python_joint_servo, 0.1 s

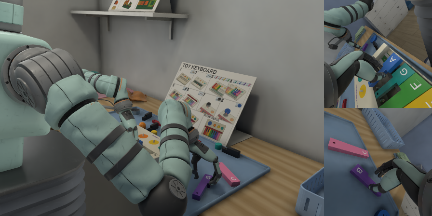R joints 27 47 -25 121 88 -163 172, 438 -325 48, 1 1 -100, 43 -90 0, 32, tips 12 18 105, 18 62 106, 3 62 105. L joints 65 36 -68 113 85 -65 12, 368 -45 58, 2 -1 -100, 1 100 -1, 9, tips 13 -27 104, 18 -49 105, 4 -49 105. Torso joints 218. Base. Camera -96 -758 474, 61 72 -32, 77 -64 4
right.servo_j([0.475, 0.817, -0.441, 2.109, 1.532, -2.844, 3.002])
right.gripper.move(0.032)
right.move_thumb(0.012, 0.018, 0.105)
right.move_index(0.018, 0.062, 0.106)
right.move_middle(0.003, 0.062, 0.105)
left.servo_j([1.143, 0.624, -1.184, 1.971, 1.482, -1.137, 0.214])
left.gripper.move(0.009)
left.move_thumb(0.013, -0.027, 0.104)
left.move_index(0.018, -0.049, 0.105)
left.move_middle(0.004, -0.049, 0.105)
torso.move(0.218)
base.move(0.000, 0.000, 0.000)

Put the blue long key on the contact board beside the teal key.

right.move_thumb(0.012, 0.017, 0.105)
left.servo_j([1.132, 0.621, -1.188, 1.962, 1.474, -1.130, 0.203])
left.gripper.move(0.000)
left.move_thumb(0.015, -0.042, 0.099)
left.move_index(0.017, -0.039, 0.101)
left.move_middle(0.004, -0.042, 0.102)
